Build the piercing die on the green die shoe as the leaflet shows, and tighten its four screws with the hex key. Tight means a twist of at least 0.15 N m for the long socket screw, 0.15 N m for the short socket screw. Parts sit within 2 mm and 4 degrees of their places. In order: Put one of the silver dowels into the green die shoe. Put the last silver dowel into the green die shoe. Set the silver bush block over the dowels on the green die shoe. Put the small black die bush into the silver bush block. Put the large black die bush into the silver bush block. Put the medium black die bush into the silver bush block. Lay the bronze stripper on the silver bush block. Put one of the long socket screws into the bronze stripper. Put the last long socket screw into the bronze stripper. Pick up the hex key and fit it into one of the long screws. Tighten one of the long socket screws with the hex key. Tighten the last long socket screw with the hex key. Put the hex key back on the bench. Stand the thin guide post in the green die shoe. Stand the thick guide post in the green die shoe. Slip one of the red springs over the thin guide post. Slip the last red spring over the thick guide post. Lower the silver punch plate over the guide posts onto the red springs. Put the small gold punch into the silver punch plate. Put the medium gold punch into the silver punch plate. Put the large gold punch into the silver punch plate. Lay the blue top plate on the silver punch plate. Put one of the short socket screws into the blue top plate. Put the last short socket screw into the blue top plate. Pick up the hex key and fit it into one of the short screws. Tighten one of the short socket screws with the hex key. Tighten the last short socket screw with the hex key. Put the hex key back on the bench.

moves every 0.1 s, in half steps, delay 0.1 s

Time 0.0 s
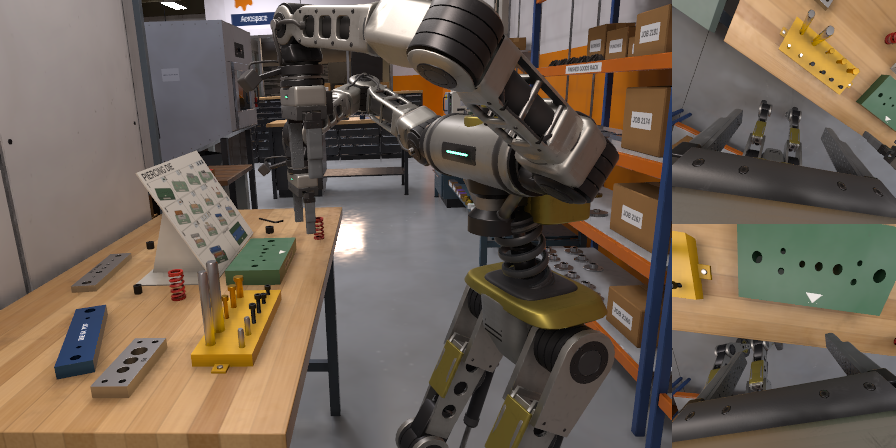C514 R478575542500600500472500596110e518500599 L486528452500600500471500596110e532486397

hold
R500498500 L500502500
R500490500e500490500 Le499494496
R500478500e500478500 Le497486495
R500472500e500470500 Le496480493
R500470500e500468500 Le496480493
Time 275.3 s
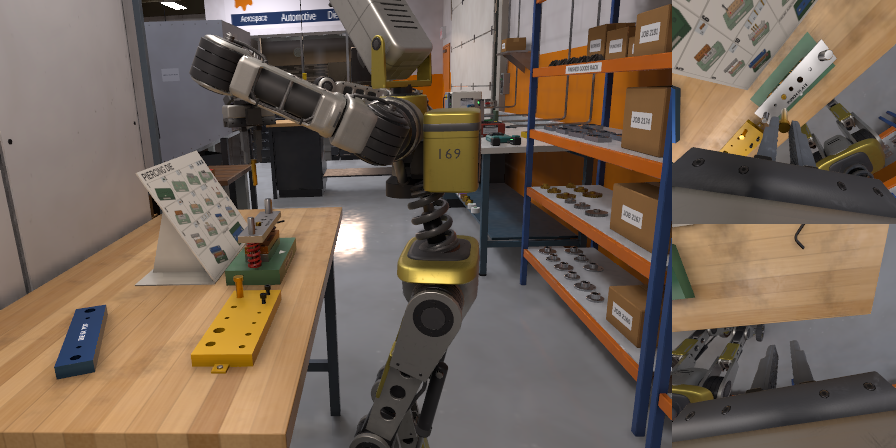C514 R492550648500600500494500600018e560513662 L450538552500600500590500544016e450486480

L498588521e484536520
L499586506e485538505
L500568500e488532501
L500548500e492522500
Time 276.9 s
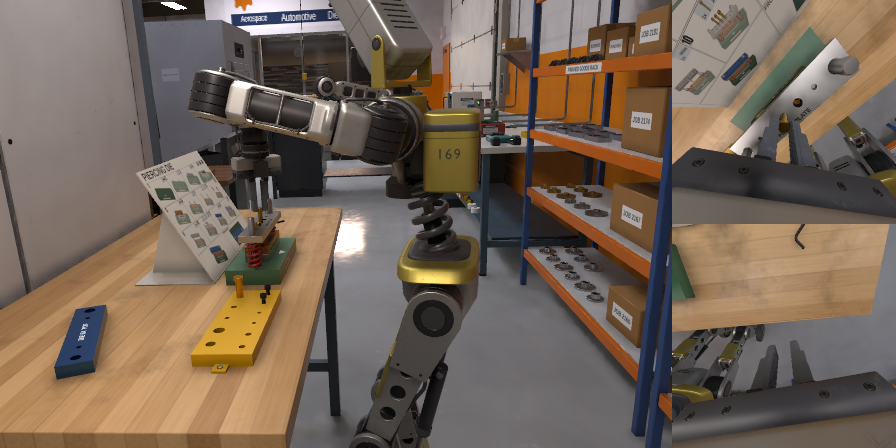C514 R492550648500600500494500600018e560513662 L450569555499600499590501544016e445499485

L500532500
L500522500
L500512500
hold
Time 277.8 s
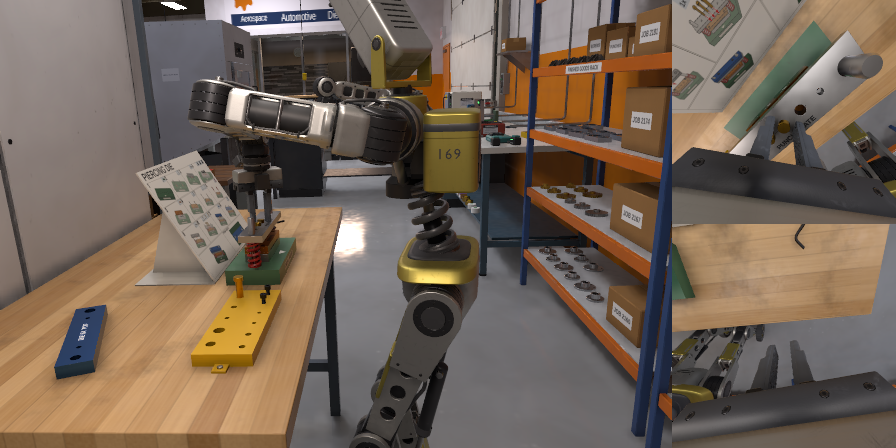C514 R492550648500600500494500600018e560513662 L450574555499600500590501544027e444502485

L500490500
L500470500e505478495
L500442500e508464492
L500420500e512456489
L500404498
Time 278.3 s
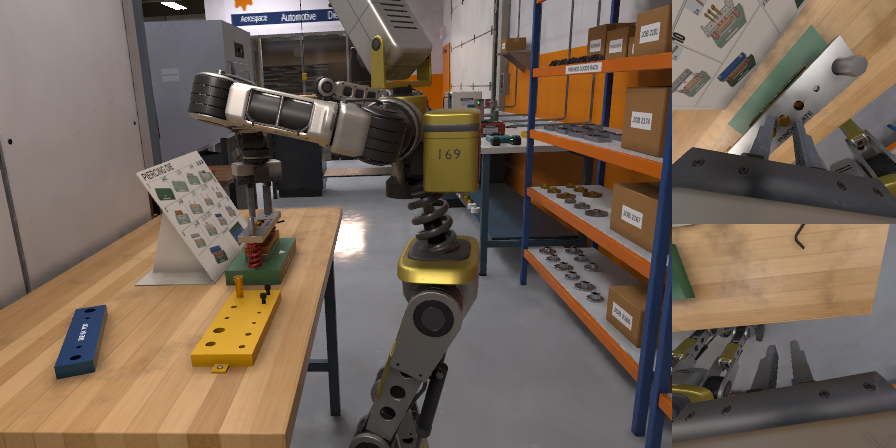C514 R492550648500600500494500600018e560513662 L450565555499600500590501544027e446495484

L499398494
L498418472
L496460437
L495506413500500500509
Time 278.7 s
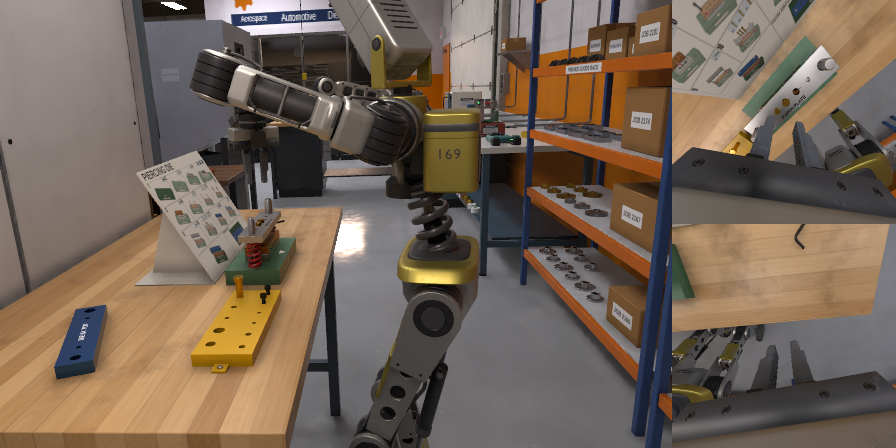C514 R492550648500600500494500600018e560513662 L450547550499600500590501544027e449489476

L494538409e507520410
L495556411500500498500e511526412
L495560411
L494562409
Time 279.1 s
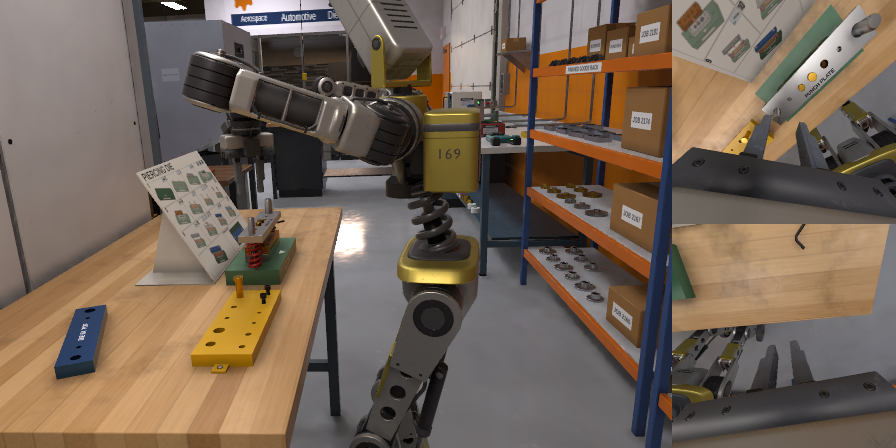C514 R492550648500600500494500600018e560513662 L448555531499600500590500544036e451495456

L494560409
L495560411
L493558411
L493556413
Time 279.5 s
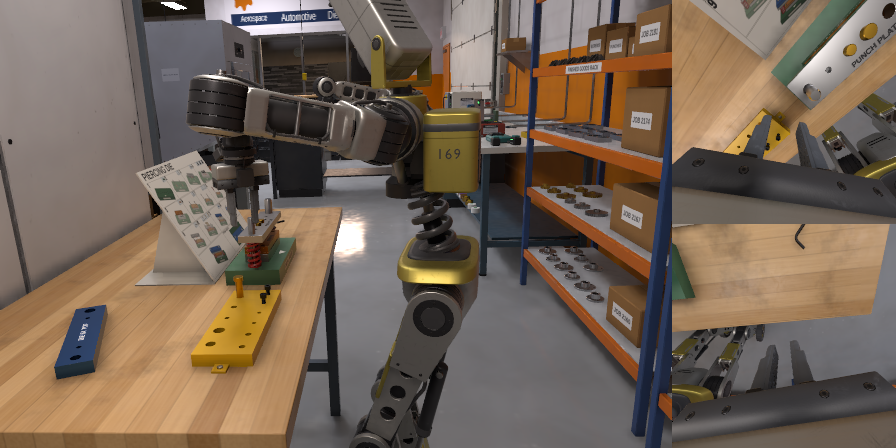C514 R492550648500600500494500600018e560513662 L447568511500600500590500544036e458505438

L495552421
L496544435e541522454
L497534451
L497520470
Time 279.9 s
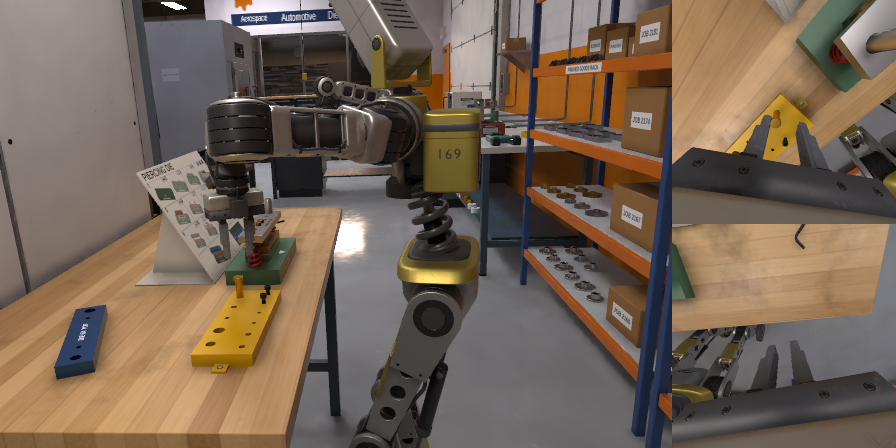C514 R492550648500600500494500600018e560513662 L446579495500600500590500544036e467510427

L499508486
hold
hold
hold
hold
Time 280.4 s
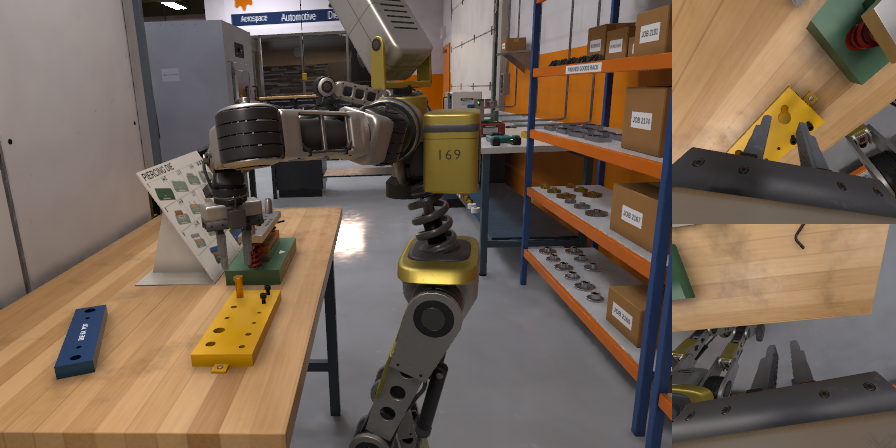C514 R492550648500600500494500600018e560513662 L446581493500600500590500544036e469511426

L500514500
L500530500
L500536500
L500530500
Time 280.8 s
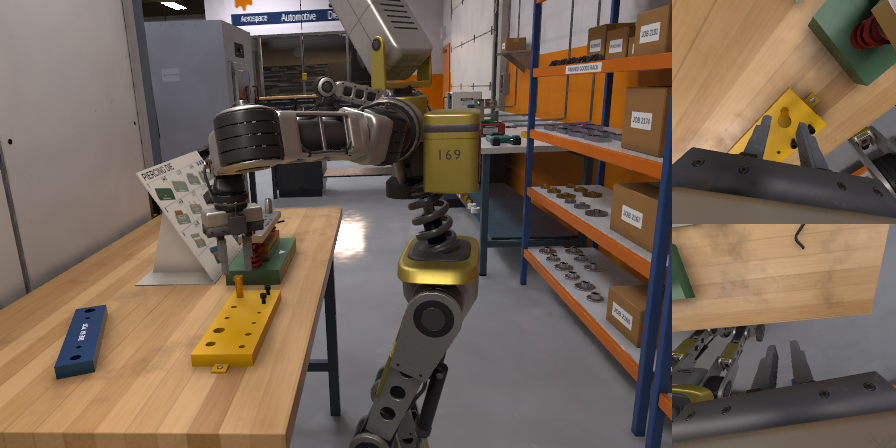C514 R492550648500600500494500600018e560513662 L446586493500600500590500544036e468513427

L500516500
hold
L500500500
L500500500500500500464
hold
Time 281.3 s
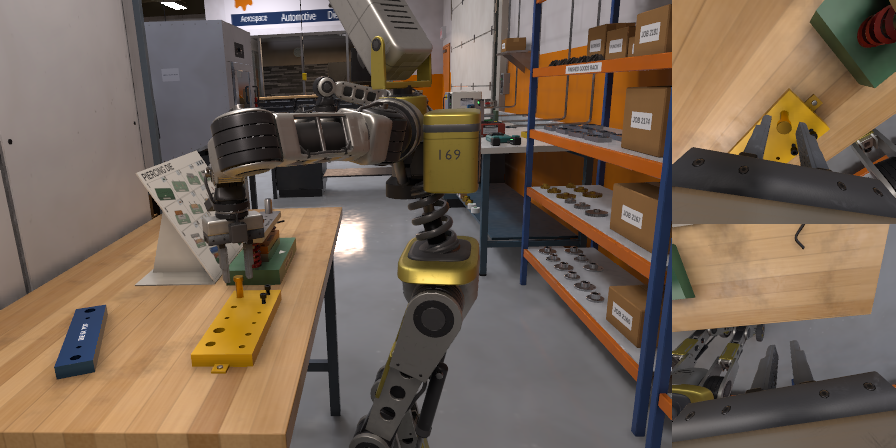C514 R492550648500600500494500600018e560513662 L446588493500600500590500544036e467513427

hold
hold
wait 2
L500480500
L500458500
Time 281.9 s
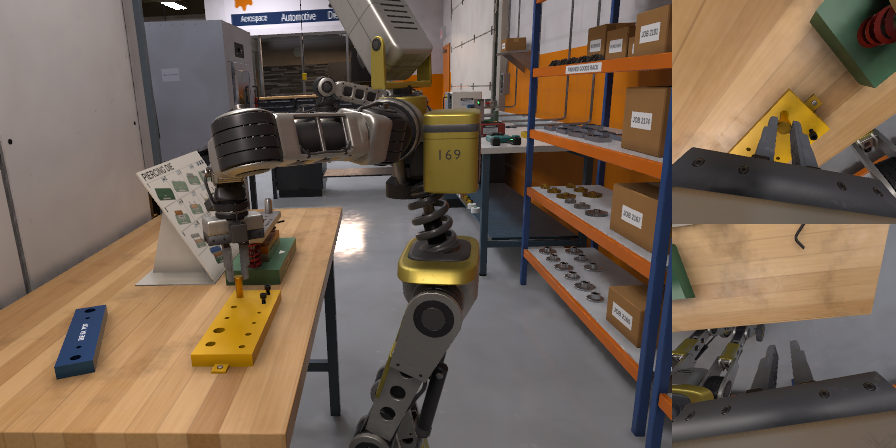C514 R492550648500600500494500600018e560513662 L446587493500600500590500544019e468513427

L500438500
L500426502
L505412511e502466502
L510406526
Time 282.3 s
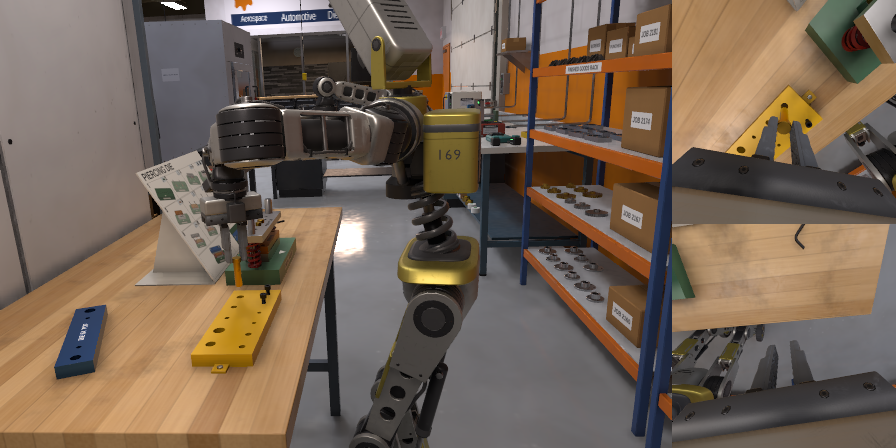C514 R492550648500600500494500600018e560513662 L446573493499600500590500544019e469508426

L520422553
L532446579500500498500
L535470595e443458578
L535484601e446458588
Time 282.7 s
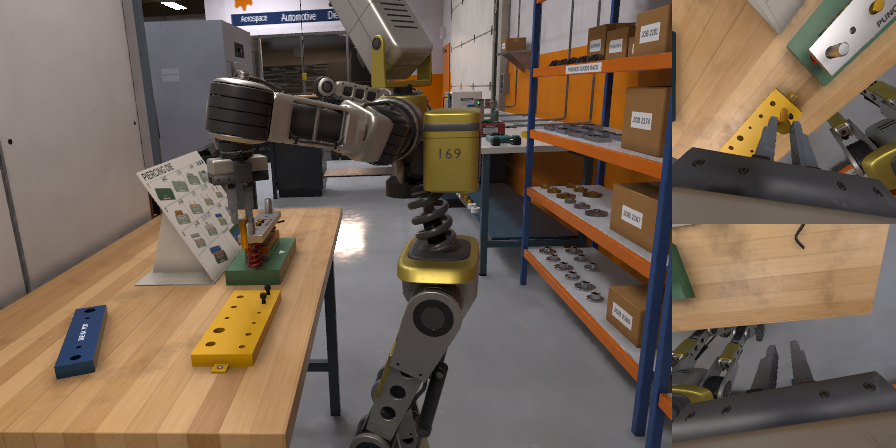C514 R492550648500600500494500600018e560513662 L451558506500600499590500544019e460499438

L528490607502500500500e450460599
L520490608
L506490609
L496492610
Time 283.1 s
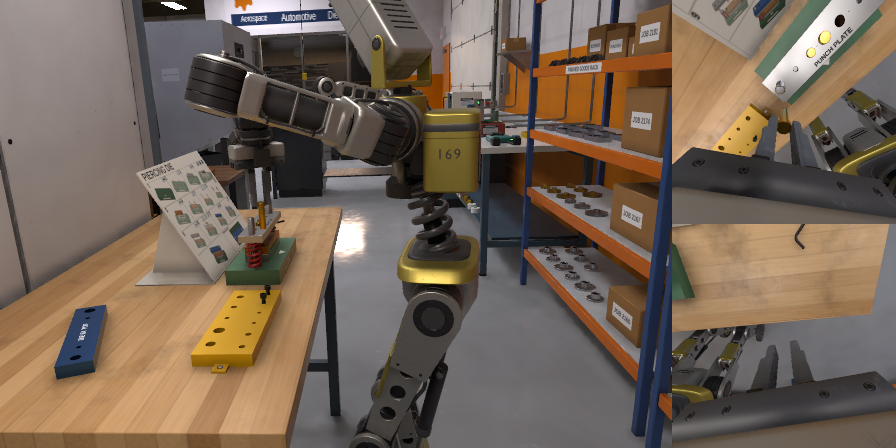C514 R492550648500600500494500600018e560513662 L456556529500600499590500544019e451492461

L485492610
L479492607e489492601
L475496600
L476502585
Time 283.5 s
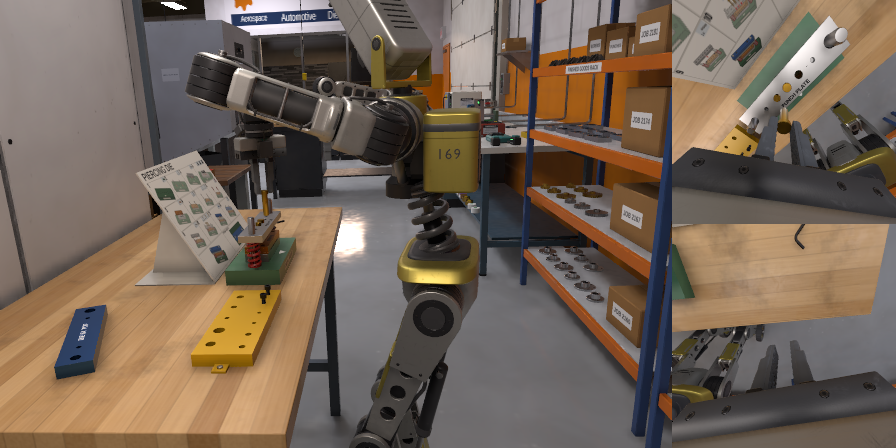C514 R491550648500600500494500600018e560513662 L453554552500600500590500544019e448491483

L483518555
L489530525
L493524506
hold
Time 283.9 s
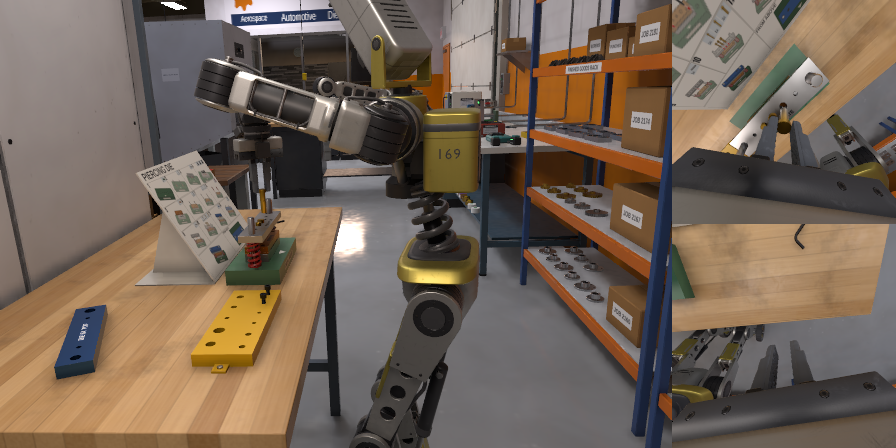C514 R492550648500600500494500600018e560513662 L451558562500600500590500544019e447494491

L500500500
hold
L500500500
L498508500
L498516500500500502500
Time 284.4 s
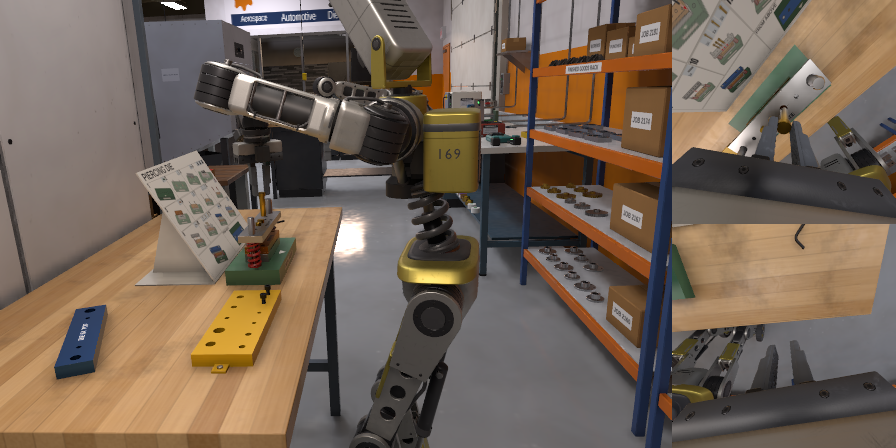C514 R492550648500600500494500600018e560513662 L450559562500600500590500544019e447495491

L500518500
L502518500
L500528500
L500538500e497512507
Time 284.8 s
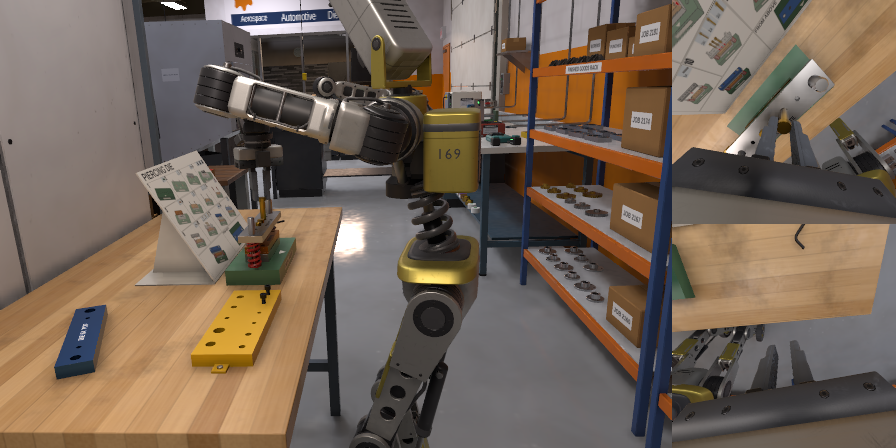C514 R492550648500600500494500600018e560513662 L451563562499600500590501544019e446497491

L500542500
L500540500
L500534500
L500524500
